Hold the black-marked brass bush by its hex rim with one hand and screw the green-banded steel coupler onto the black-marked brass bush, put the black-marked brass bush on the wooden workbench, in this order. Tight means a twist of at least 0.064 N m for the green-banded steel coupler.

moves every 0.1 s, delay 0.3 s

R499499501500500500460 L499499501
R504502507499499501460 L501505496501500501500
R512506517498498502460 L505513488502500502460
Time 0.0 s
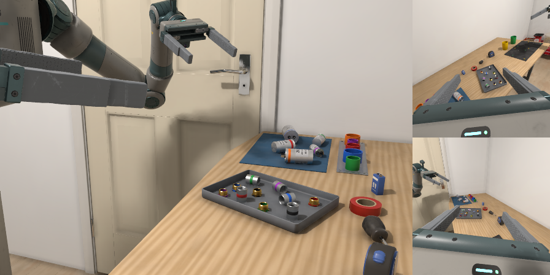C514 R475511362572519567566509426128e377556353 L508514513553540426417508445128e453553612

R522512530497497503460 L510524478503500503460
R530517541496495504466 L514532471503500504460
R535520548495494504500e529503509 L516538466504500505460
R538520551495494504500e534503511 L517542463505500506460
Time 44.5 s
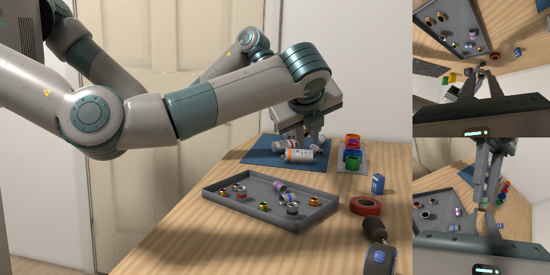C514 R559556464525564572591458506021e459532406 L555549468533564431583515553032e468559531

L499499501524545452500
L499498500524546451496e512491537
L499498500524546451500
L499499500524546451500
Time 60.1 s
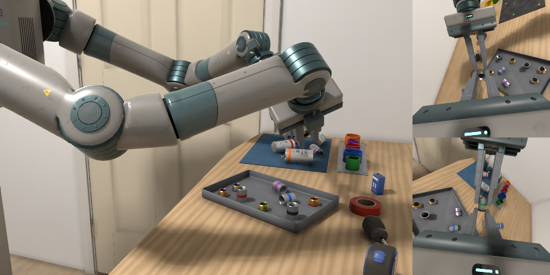C514 R559556464525564572591459506021e459532406 L556550467534564431414551505022e483536577

L499499500524545452500
L499499500524545451500
L499498500525545451500e504487503
L499498500525546451500
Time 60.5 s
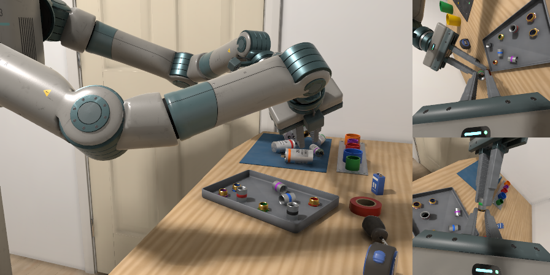C514 R559556464525564572591459506021e459532406 L556550467533564431470577557022e485529580

L499498500525546451500
L499499500523544453500
L498499500516531467500
hold
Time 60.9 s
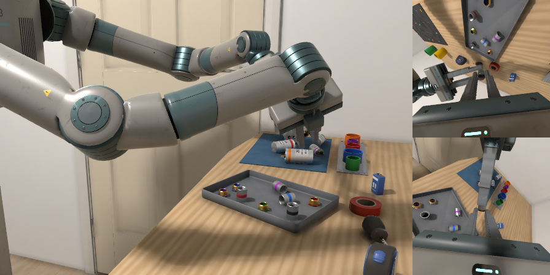C514 R559556464525564572591459506021e459532406 L556550467533564431546553571022e486524583

L498499500503505494500
hold
hold
L499498500492485516510
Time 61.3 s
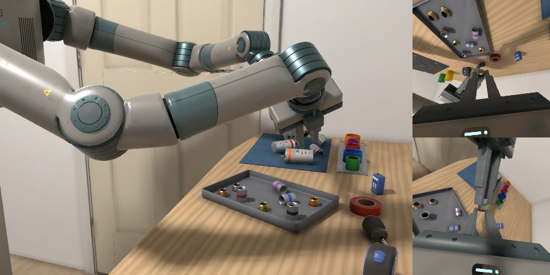C514 R559556464525565572591459506021e459532406 L556550467533564431581518556022e487521584

L499499500484470532500
L499499500478458545500
L498500499476455548500
L499498499476455549500
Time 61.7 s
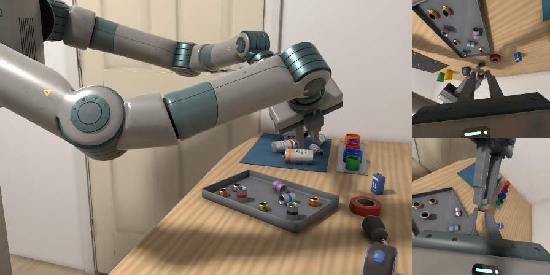C514 R559556464525565572591458506021e459532406 L556550467534564431575526561032e487521584

L499499500475454549500
L499499500475454549500
L498499500476454548500
L498499499476454548500
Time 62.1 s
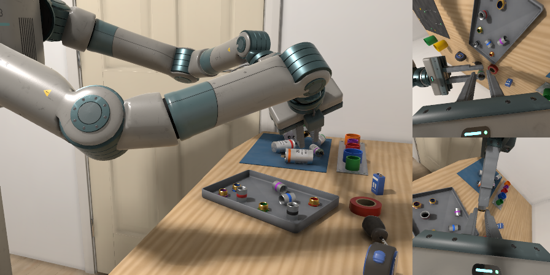C514 R559556464525564572591459506021e459532406 L556550467533564431511570570032e486525582

L499499499476454548500
L499499500476454549500
L499499500475454549500e494521483
L499499500475454549500
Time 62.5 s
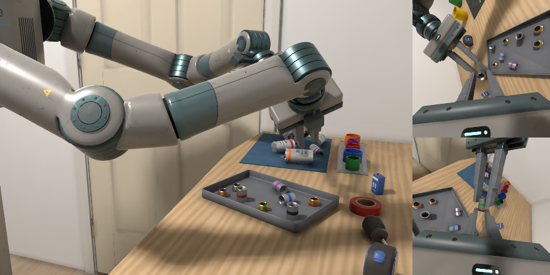C514 R559556464525564572591459506021e459532406 L556550467533564431437570535032e485531579

L499499500476454548500
L499499500476454548500
L499499500476454548500
L499499499476454549500
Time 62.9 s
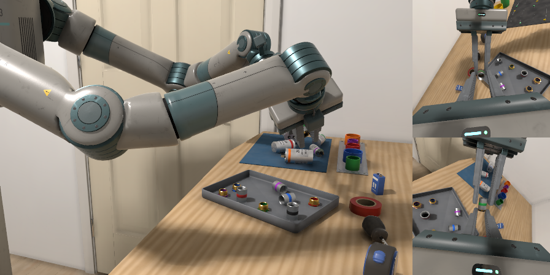C514 R559556464525564572591458506021e459532406 L556550467533564431406523476032e483537575

L499499499476454549500
L499499499476454549500
L498499500476454548500
L499499500476454548500e491518472
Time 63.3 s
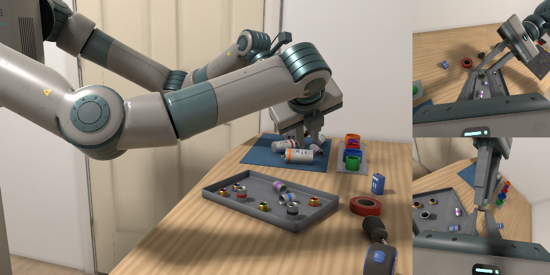C514 R559556464525564572591459506021e459532406 L556550467533564431436461433032e481543570

L499499500476454548500
L499499499476454549500
L499499500476454549500
L499499500476454549500
